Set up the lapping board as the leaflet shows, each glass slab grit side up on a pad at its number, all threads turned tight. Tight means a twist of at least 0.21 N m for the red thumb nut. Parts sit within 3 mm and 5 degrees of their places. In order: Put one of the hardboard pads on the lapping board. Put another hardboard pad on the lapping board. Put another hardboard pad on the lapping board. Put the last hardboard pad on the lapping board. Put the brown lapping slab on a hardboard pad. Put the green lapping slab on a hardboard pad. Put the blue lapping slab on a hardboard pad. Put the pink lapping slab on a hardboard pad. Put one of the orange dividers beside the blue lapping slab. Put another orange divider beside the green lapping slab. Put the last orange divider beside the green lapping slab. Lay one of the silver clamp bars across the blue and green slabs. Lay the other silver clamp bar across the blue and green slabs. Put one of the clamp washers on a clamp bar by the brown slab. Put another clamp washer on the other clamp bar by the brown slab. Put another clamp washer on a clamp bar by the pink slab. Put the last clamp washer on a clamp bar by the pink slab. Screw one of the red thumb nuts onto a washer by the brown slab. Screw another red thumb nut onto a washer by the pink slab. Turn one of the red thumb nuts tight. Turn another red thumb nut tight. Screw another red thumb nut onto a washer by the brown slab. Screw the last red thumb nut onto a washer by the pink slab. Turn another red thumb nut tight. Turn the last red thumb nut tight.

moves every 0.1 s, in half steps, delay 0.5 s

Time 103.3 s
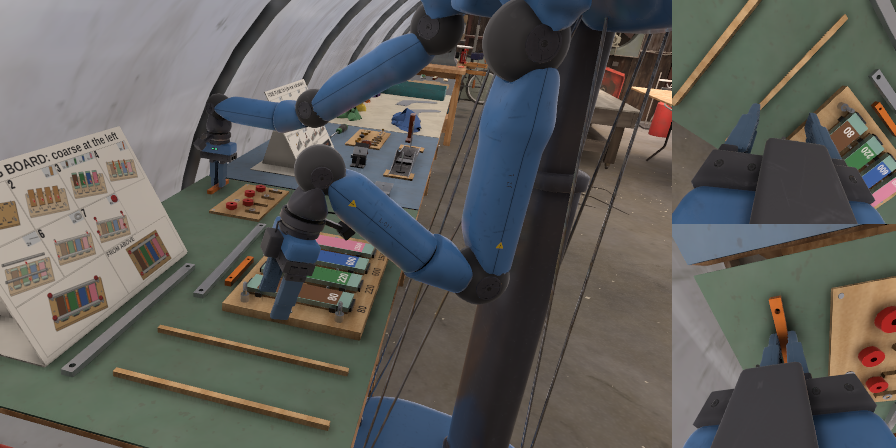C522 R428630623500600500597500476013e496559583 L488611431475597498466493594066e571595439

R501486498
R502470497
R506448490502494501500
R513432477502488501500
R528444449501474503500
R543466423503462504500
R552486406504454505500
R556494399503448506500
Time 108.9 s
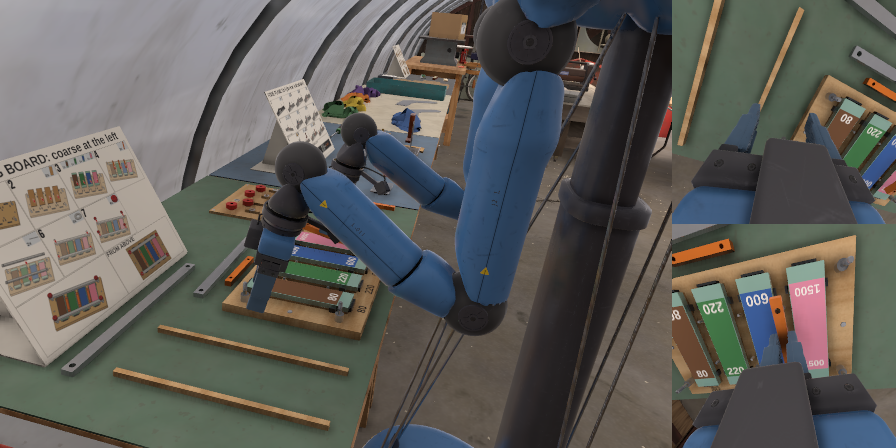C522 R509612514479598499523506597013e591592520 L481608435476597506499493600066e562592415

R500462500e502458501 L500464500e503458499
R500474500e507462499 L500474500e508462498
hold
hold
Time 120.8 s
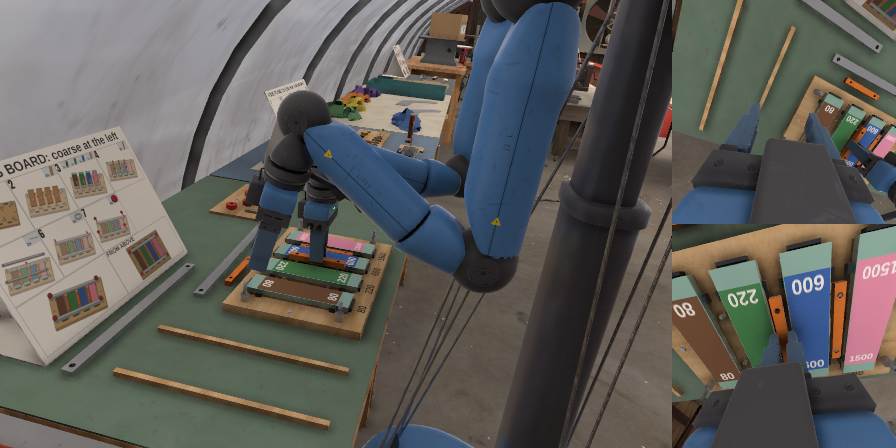C522 R505621495500600500525500597013e580576518 L481592435476597506499493600066e562576415

R500510500
R500508500
R500506500
hold
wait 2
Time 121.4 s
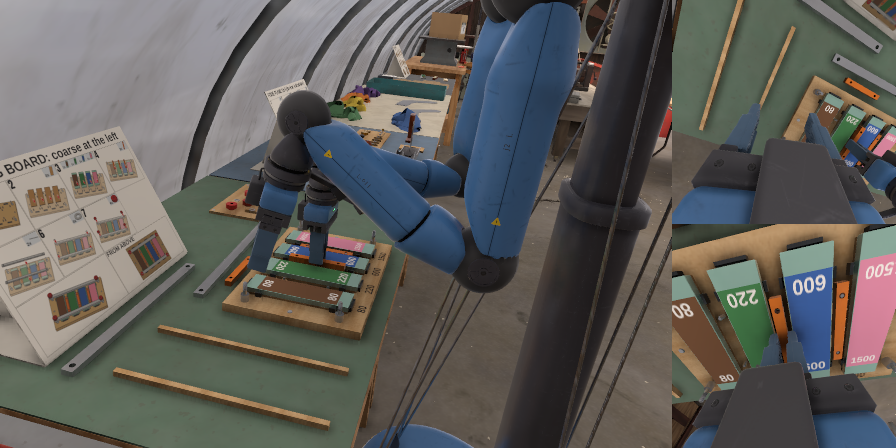C522 R505623495500600500525500597013e581576518 L481592435476597506499493600066e562576415

R500500500500500500510
R500500500500500500509
hold
hold
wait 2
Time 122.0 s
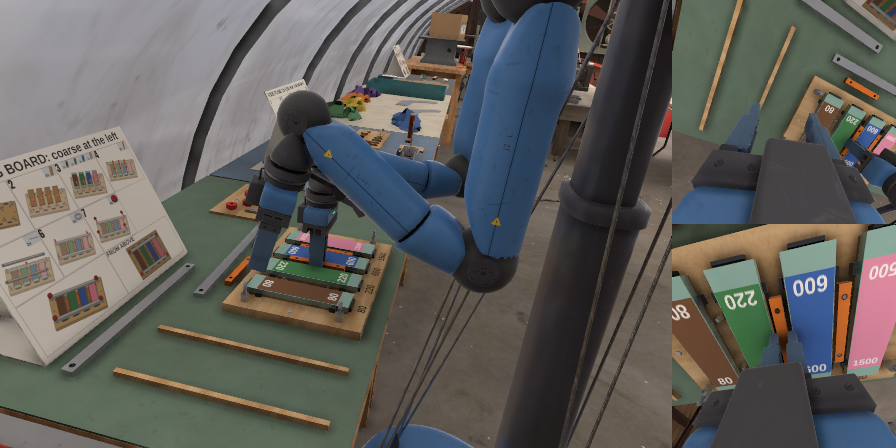C522 R505624495500600500525500597013e581576518 L481592435476597506499493600066e562576415

hold
hold
hold
R500488500 L498504508501494498460
R502474501 L496510520501486498460
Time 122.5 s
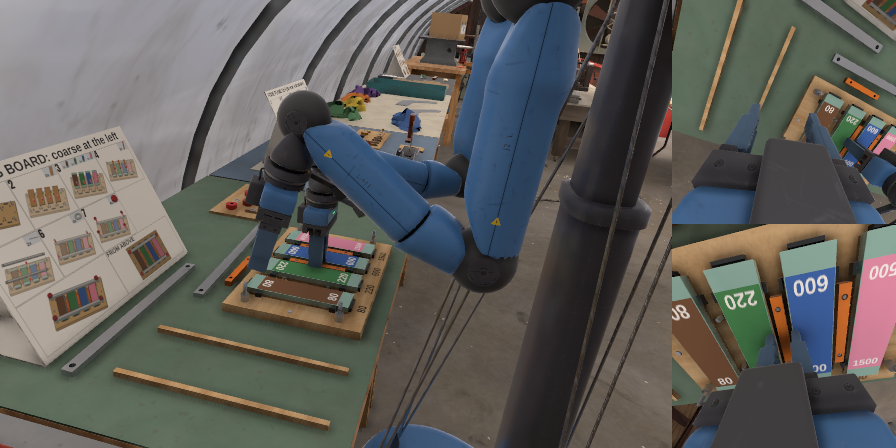C522 R505624495500600500525500597022e581576518 L481592435476597506499493600066e562576415

R501454510499504502500 L489520540502476497460
R503442527499510502500 L484530558502464492500
R509454562500522500500 L480538573503454490463
R513474596502532501500 L476544585505446491500
R516490612502538501500 L475548591506444490500
R517498614500540500500 L475548594506442490500
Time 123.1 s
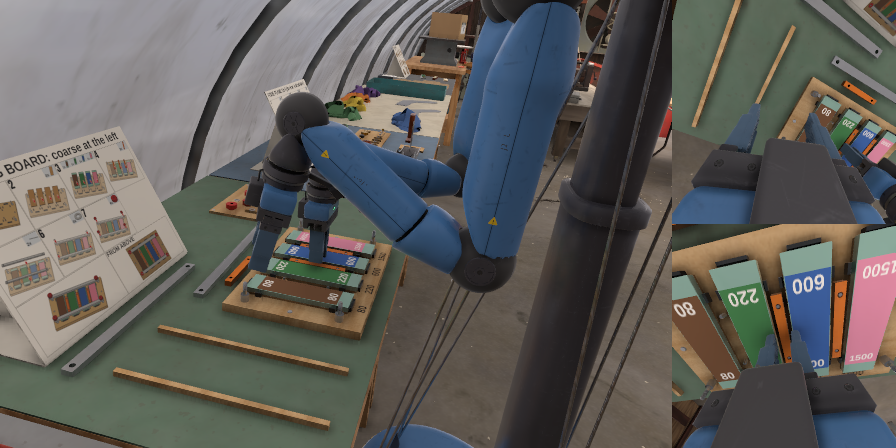C522 R505618496499600500526501597022e580576518 L480595440477597505488492599059e560576416

R517500617500542500500 L475548594506440490500
R517500617503542499500 L476548592507442488500
R517502614503540499500 L475546594508442490500
R516502612503540499500 L475546591506442490500
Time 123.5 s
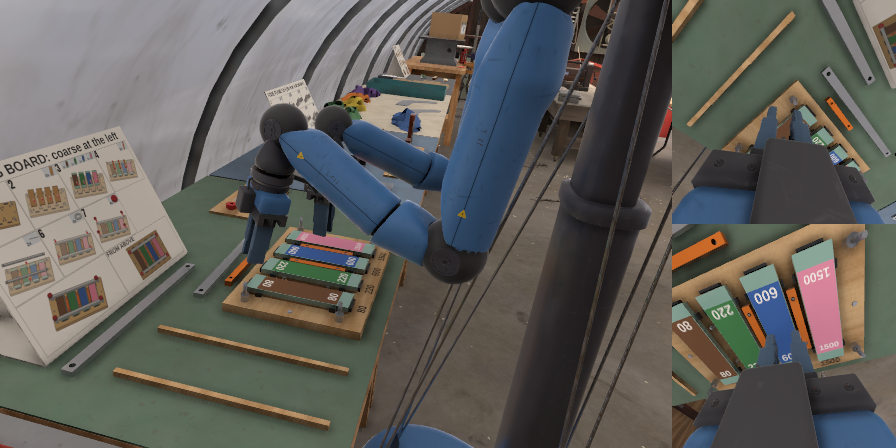C522 R508611514498600500546501589022e585576520 L475605458484599499451493587022e549575422

R515500600503536499500 L479540580506450490500
R512500585501530498500 L484532566506460494500
R508500559500520500500 L488522546505472496500
R506500535502512501500 L493514528504482497500
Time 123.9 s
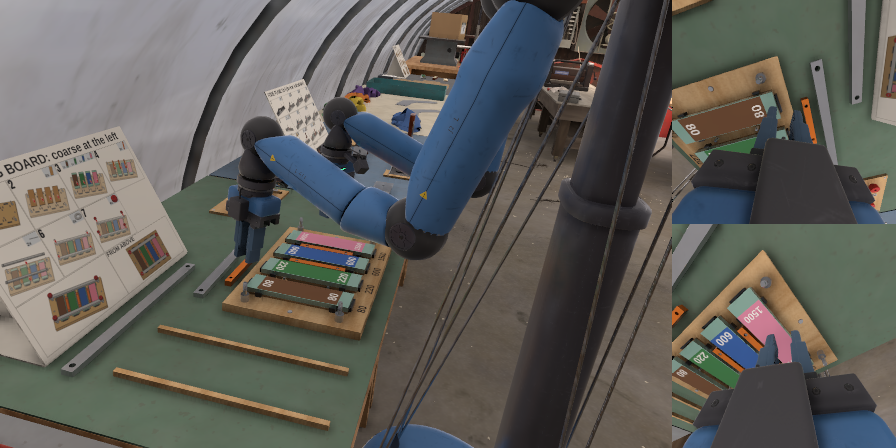C522 R511611539498600500571501570022e586576520 L469615478493600498418495557022e537571433

R503500515 L496506511
hold
hold
hold
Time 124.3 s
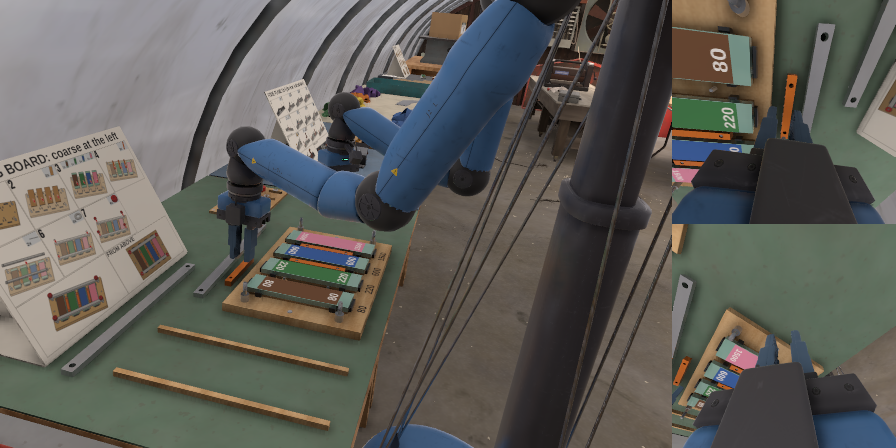C522 R514611557499600500585501553022e582576522 L466623493500600499404500529022e528566442

hold
L498504495501498498500
L499510490
L500520491500500500500
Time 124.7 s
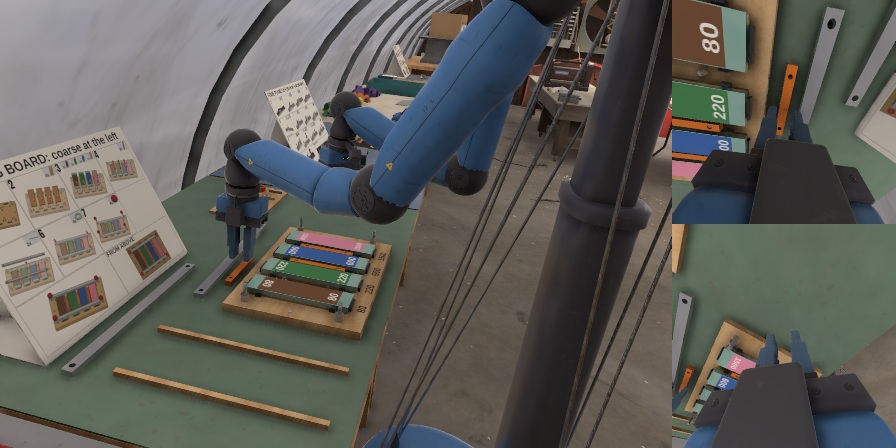C522 R514611559498600501586501551022e582576522 L465624494500600500403500525022e527565443

L500526496
L498522499
L500512500
L500504500
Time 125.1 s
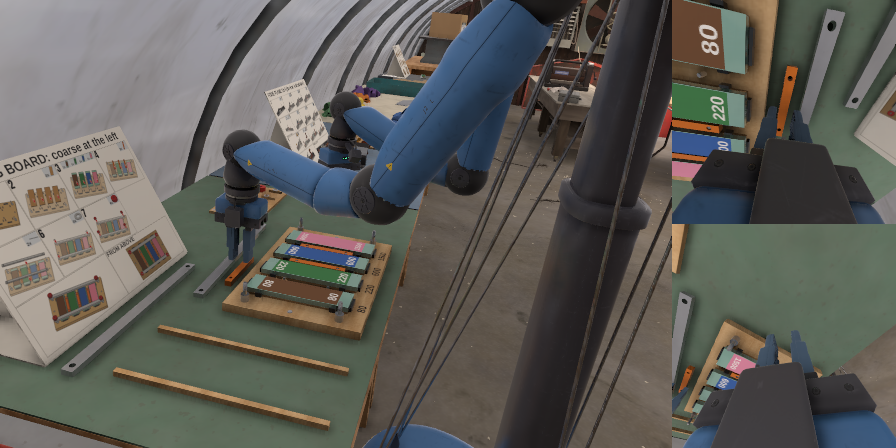C522 R514611559498600501586501551022e582576522 L465625493500600500403500524022e527565443

L502502501
hold
L500500500
L500500500500500500478
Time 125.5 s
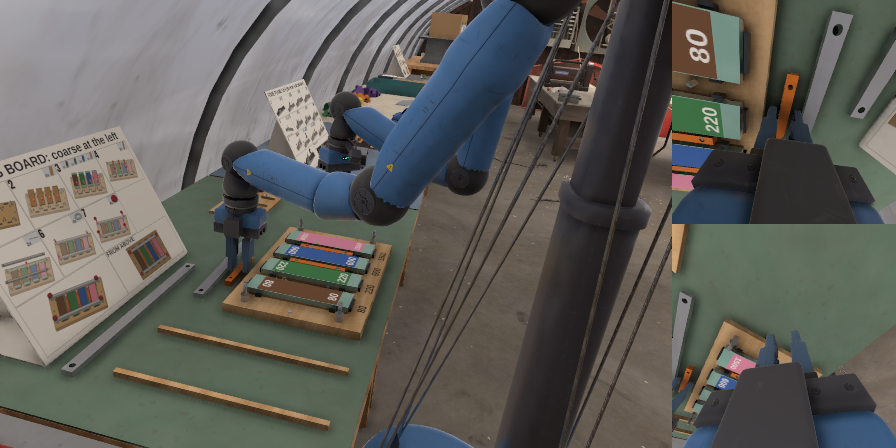C522 R514611559499600501586501551022e582576522 L465629493500600500403500525022e527565443

hold
hold
hold
hold
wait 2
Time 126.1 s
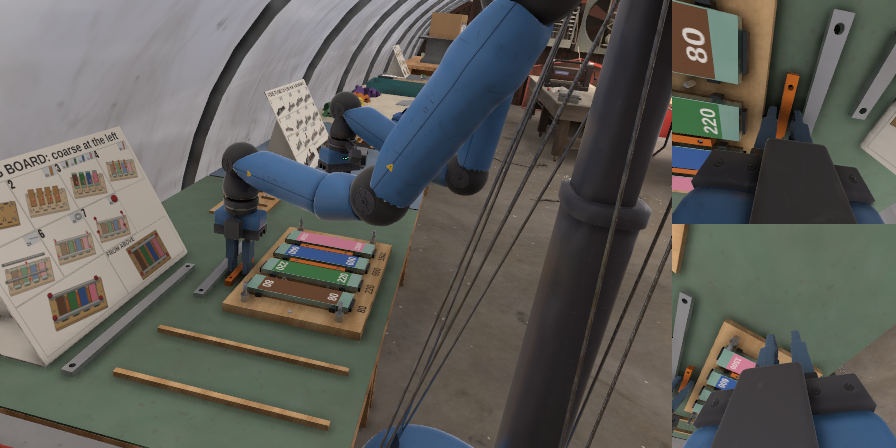C522 R514611559499600501586501551022e582576522 L465630493500600500403500525022e527565443

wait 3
L500486500
L501470498500502500500
L510450494500512500500
L522436489500526500500
L535446483500542500500
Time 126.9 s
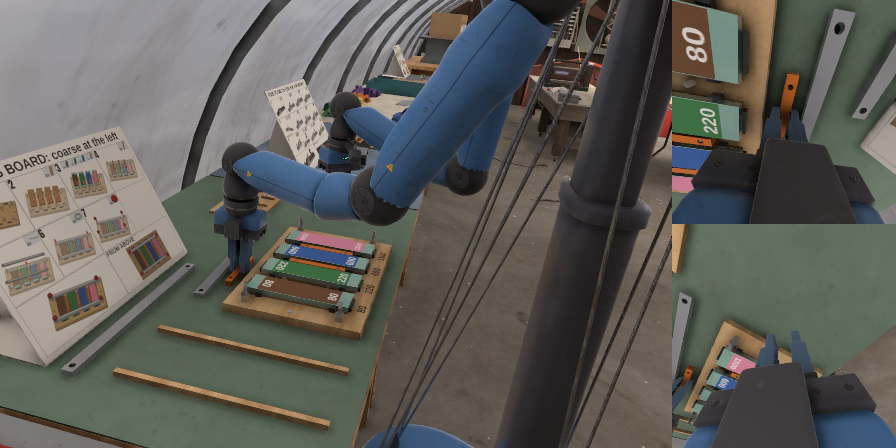C522 R514611559498600501586501551022e582576522 L465630493500600500403500525013e527565443

L544464479498556499500
L550482475498564499500
L550494475499564497500
L550500475499564497500
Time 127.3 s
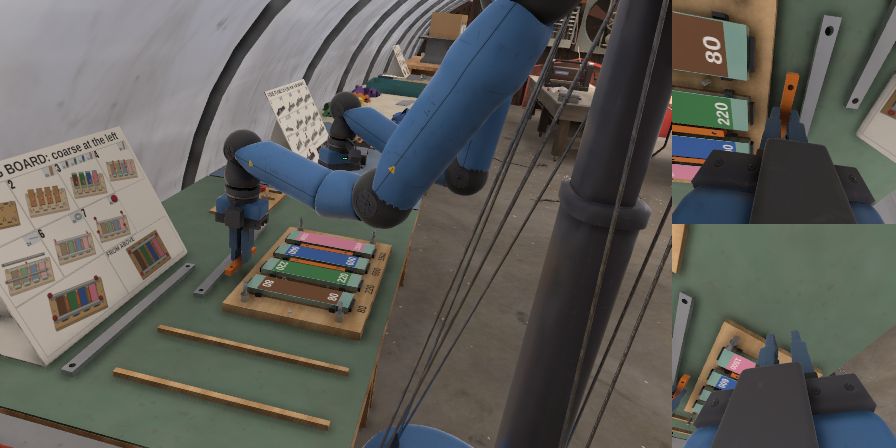C522 R514611559499600501586501551022e582576522 L467620492500600501406499534013e529567441

L549500477500564500500
L549500477500562500500
L550500475500562500500
L550500475500564500500
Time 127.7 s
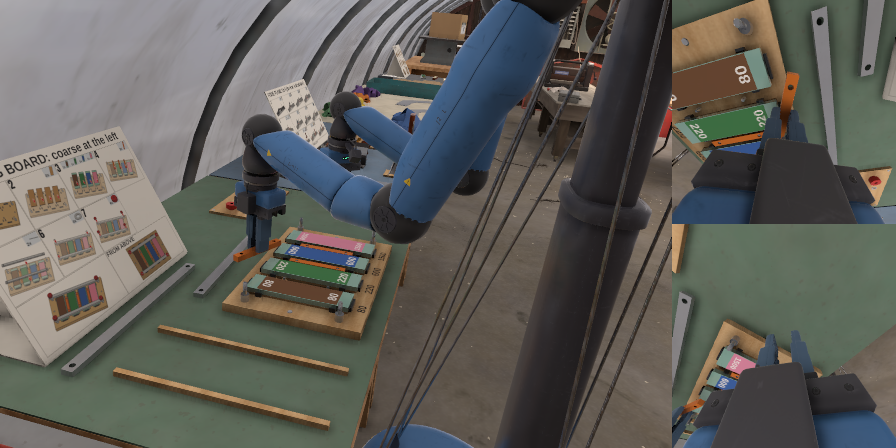C522 R514611559499600501586501551022e582576522 L477615487500600500430500572013e537571436

L549500477498562499500
L546502480498556499500
L538504480501550498500
L528510486501536498500
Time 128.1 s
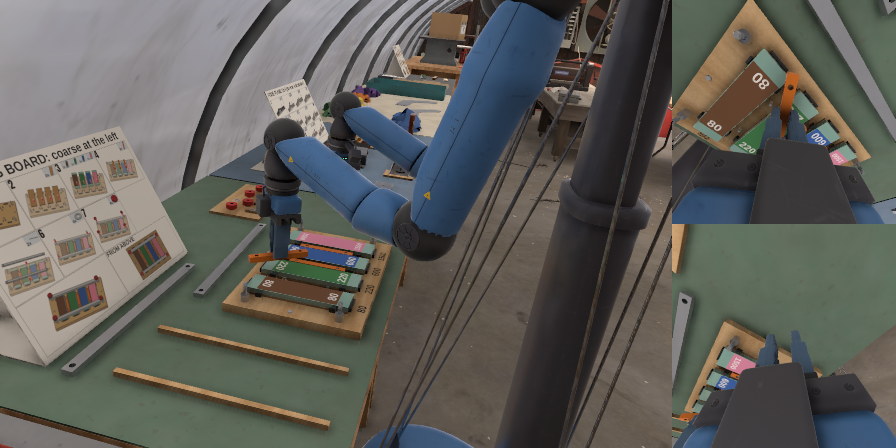C522 R514611559499600501586501551022e582576522 L488615482500600500472500596013e546574429

L516518493500520500500
L506520497500510500500
L503518499
L500516500
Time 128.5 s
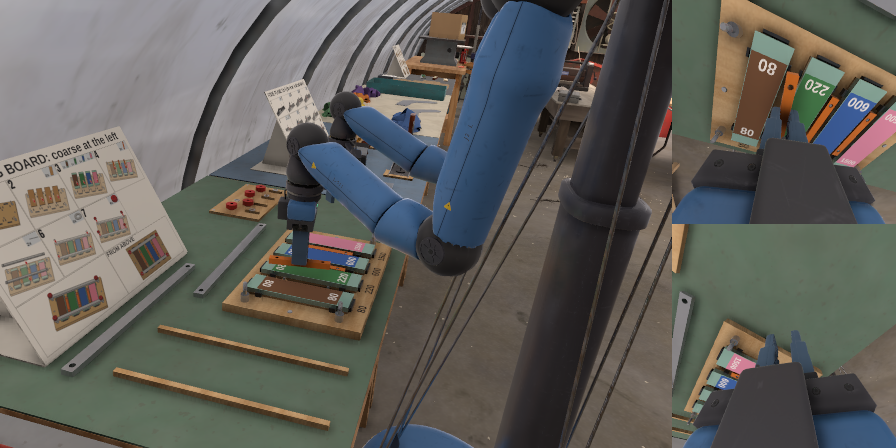C522 R514611559498600501586501551022e582576522 L498615477500600500515500599013e553575423

L500514500
hold
hold
hold
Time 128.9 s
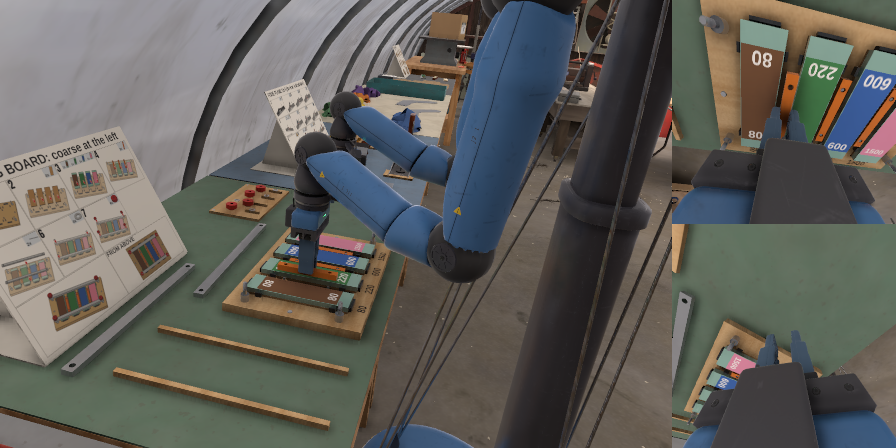C522 R514611559498600501586501551022e582576522 L500619476501600500525500597013e556576420

L500500500
hold
hold
hold
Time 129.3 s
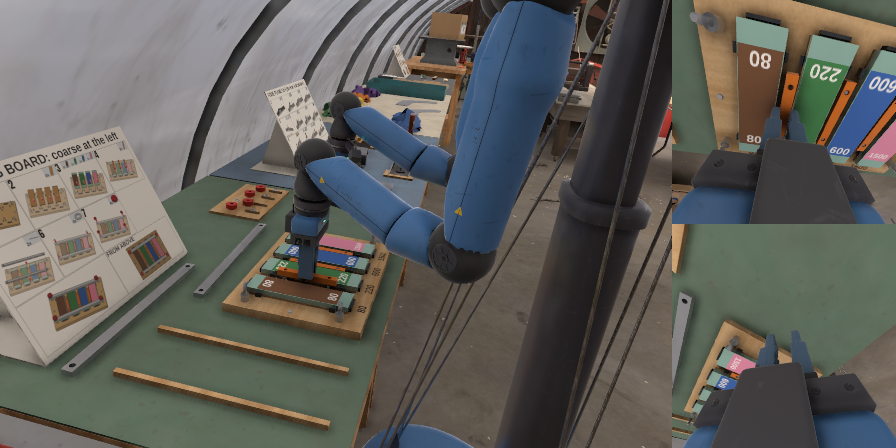C522 R514611559498600501586501551022e582576522 L500621476501600500525500597013e556576420

L500500500
L498504499
L497508501
L499510502
L500508500
L501506498
L502506501
hold
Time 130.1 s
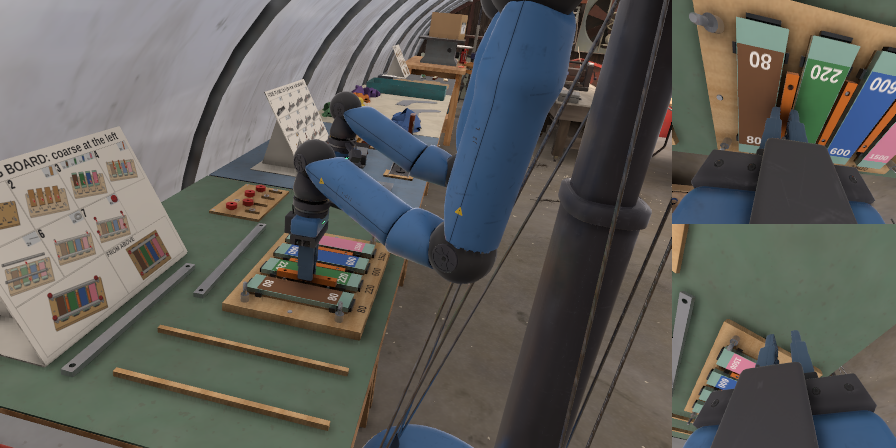C522 R514611559498600501586501551022e582576522 L500622476501600500525500597013e556576420

L500500500
hold
hold
L500500500500500500510
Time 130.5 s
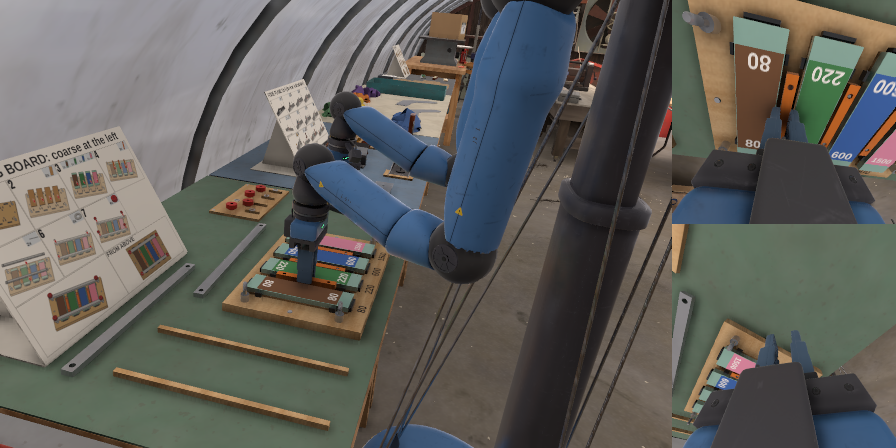C522 R514611559498600501586501551022e582576522 L500624476501600500525500597013e556576420

L500500500500500500509
hold
hold
hold
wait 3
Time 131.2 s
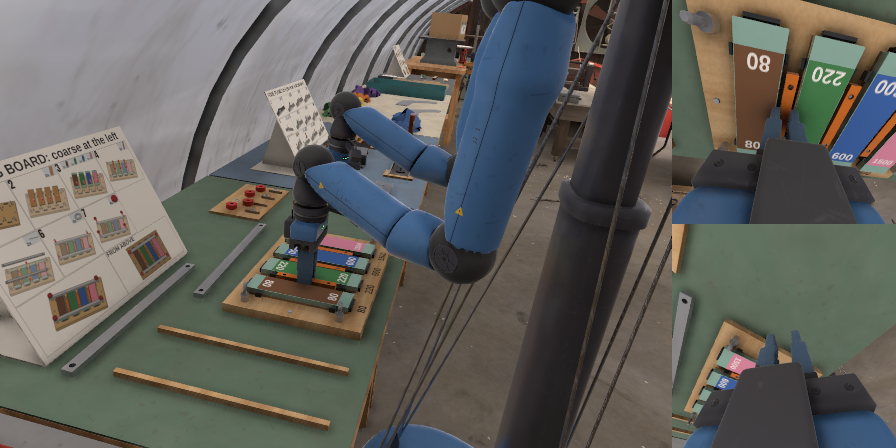C522 R514611559498600501586501551022e582576522 L500624476501600500525500597013e556576420

R490500490500502500514 L500486500
R477502476500506500500 L499470497
R459506454500510500500 L494450485500494500500
R442510436500514500500 L485440464500486500500
R426512420500518500500 L472454432500474500500
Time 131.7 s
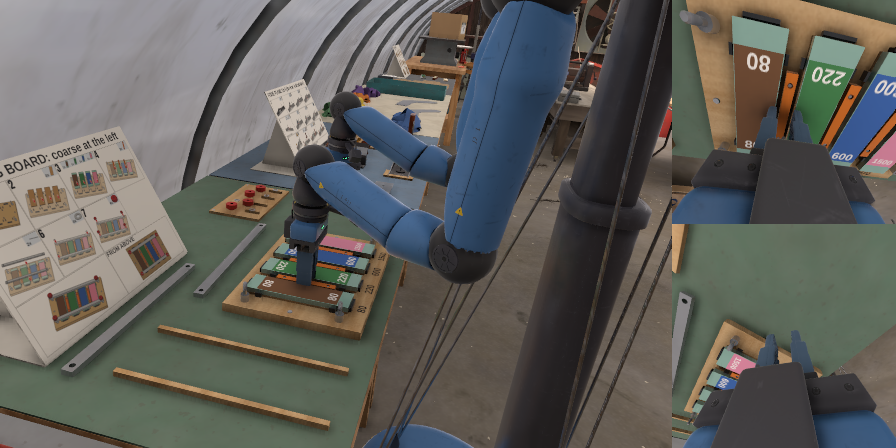C522 R514611559498600501586501551022e582576522 L500624476501600500525500597022e556576420

R416514408498520499500 L459478402499464502500
R414514404498522499500 L453494387499458502500
R414512404499522502500 L453500387499458502500
R413514406499520502500 L458502399499462502500
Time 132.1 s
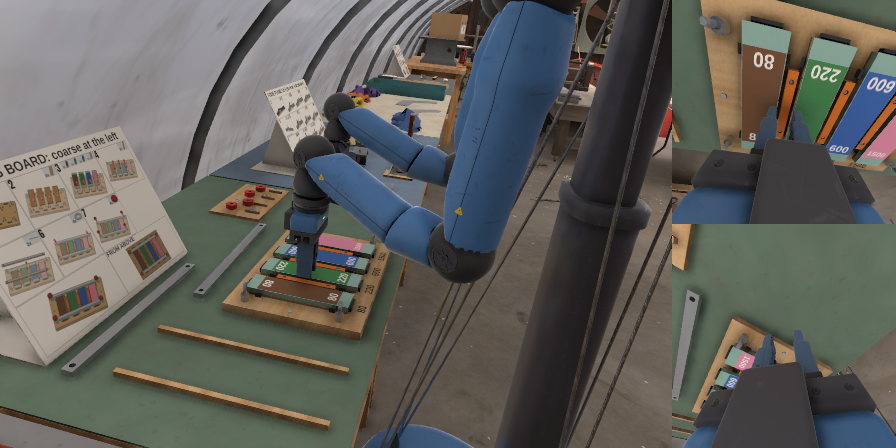C522 R507612552499600501589501546036e578576523 L499616474500600500522499598022e555576420

R411514405497520501500 L465502414499468502500
R411514405497522501500 L475500438499476502500
R414514404499522502500 L484500463497486501500
R414512404499522502500 L491500483498494499500
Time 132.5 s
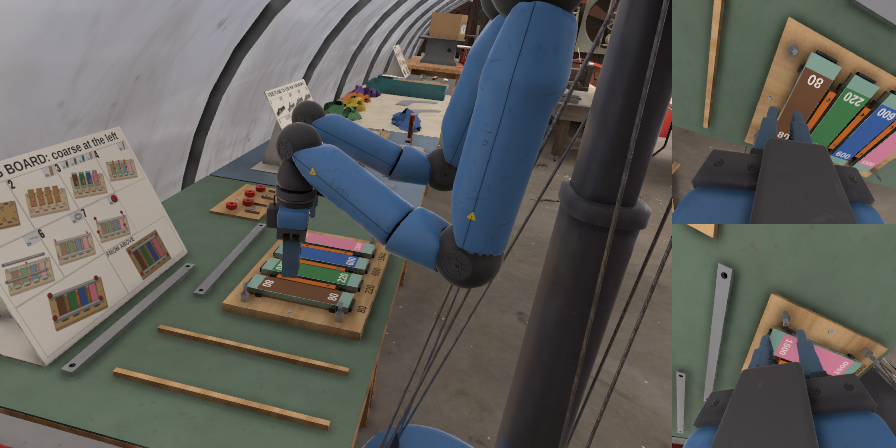C522 R489616532500600501595500532036e565573522 L490611452500600501494499600022e558576416

R415512407499520502500
R421510415499518502500
R432508425497516501500
R451506448497512501500
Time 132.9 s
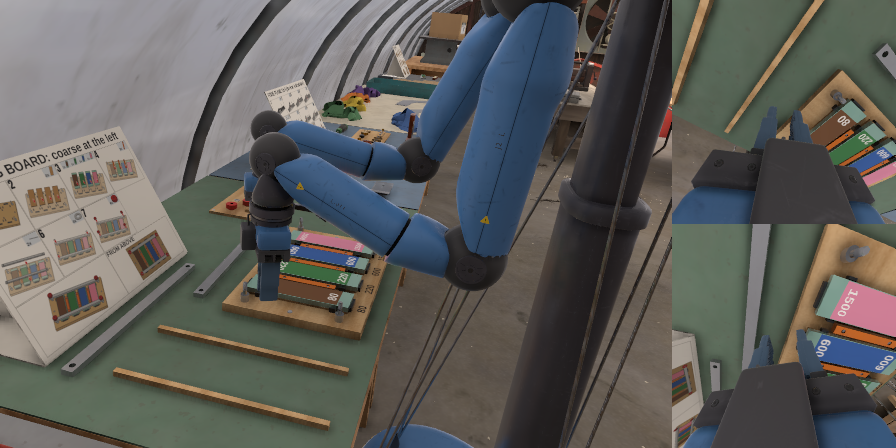C522 R470619511500600501599499516036e547567516 L484611436499600501473499596022e558576416

R471502470499508502500
R486500488
R495498497
hold
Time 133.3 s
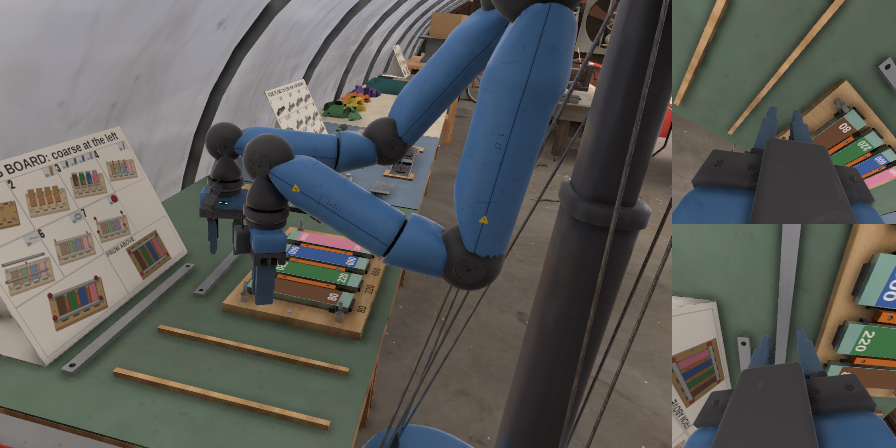C522 R453622492501600501600499502036e528554507 L483611435499600501472499596022e557576416

hold
B500501499
B498506495
R500500500 B495516487
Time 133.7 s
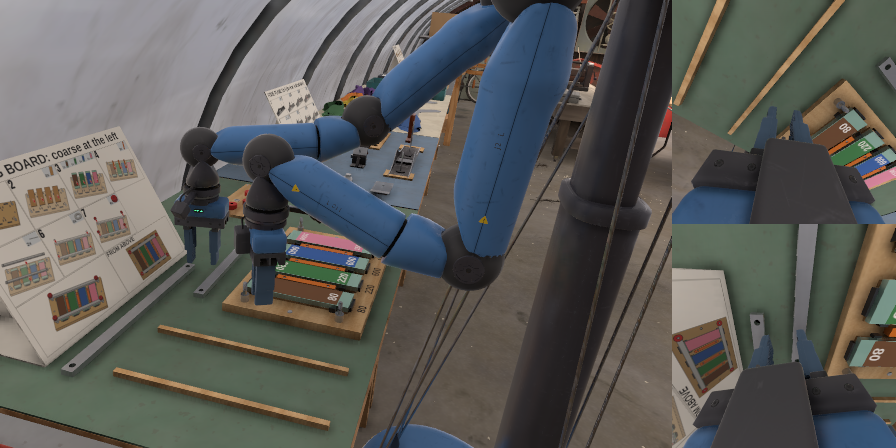C522 R447623486500600500600500497036e523548504 L483611435499600500472499596022e557576416

B492527477
B490535470
B488539467
B488540466
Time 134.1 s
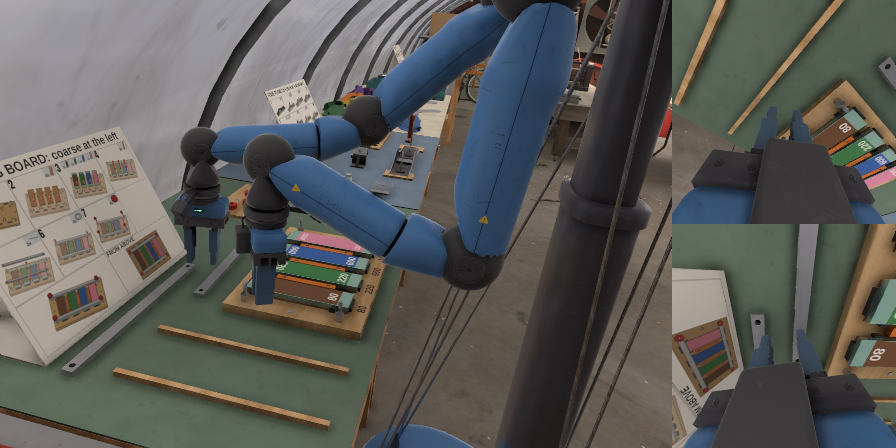C522 R447623486500600500600500497036e524549504 L483611435499600500473500596022e557576415

B489537468
B491531472
L500500504 B494522480
B497510490
